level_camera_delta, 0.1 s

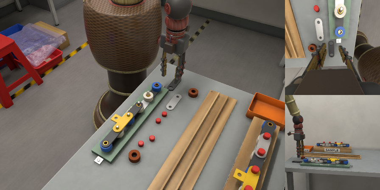R 104 627 726, -1 100 0, -84 -1 54, 48. Base. Camera 1481, -1 72 70, 100 1 0

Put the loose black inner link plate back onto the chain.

R518525517500500499500 B500500500
